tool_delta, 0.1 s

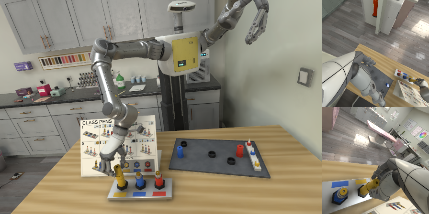R -239 478 503, -1 100 1, -68 0 -74, 29, tips 15 28 134, 26 74 136, 7 73 136, -11 44 69. L 251 7 603, -67 73 13, -52 -59 62, 104, tips 9 10 133, 25 -112 135, 6 -113 135, -11 -113 131. Base. Camera 593, -5 40 91, 99 12 0

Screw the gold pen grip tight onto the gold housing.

R500500500500501457500t500500500i500500500r500499502 L500500500 B500500500
